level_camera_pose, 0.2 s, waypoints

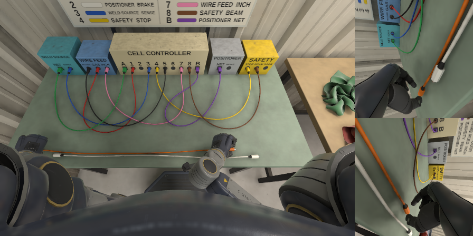R 212 592 160, 71 70 -2, 2 0 100, 12, tips 15 28 124, 15 66 126, 6 43 74, -10 40 66, -21 39 60. L -576 592 159, -71 71 3, -5 0 -100, 12, tips 16 -28 124, 15 -66 125, 6 -43 74, -10 -40 66, -22 -39 59. Base. Head 0 63. Camera 621, 0 89 45, 100 0 0
R553648290571570498502500600012t500500500i500500500m500500500r500500500l500500500 L356648290429571503495500400012t500500500i500500500m500500500r500500500l500500500 B500500500 E500500

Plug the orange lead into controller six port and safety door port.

R553652290571571498502500600012i501500500 L356652290429571504493500400012t501500500
